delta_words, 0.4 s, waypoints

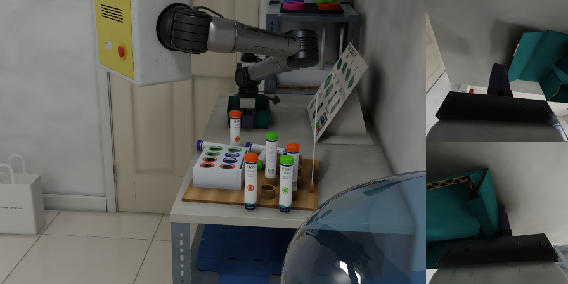R 120 653 2011, 0 100 -1, -7 -1 -100, 9. L 143 601 2360, 0 100 0, -7 0 -100, 0. Base. Camera 1528, 0 34 94, 100 0 0

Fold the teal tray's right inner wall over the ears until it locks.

R down 11 near 1 tipnear 1 close 1 L left 1 tipaway 0 B500500500
